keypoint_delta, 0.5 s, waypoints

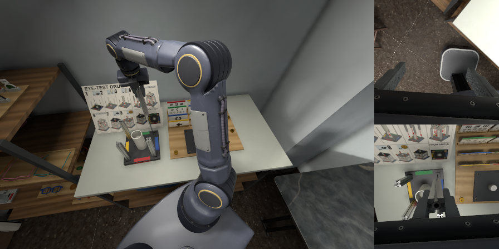R -212 418 502, -3 99 15, 98 0 19, 22. L -548 428 36, 0 100 0, 74 0 67, 110. Base. Head -42 52. Camera 1601, 0 79 62, 100 0 0

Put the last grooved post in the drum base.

R500510498511500503491500500 L500500500500500500500500500 B500500500
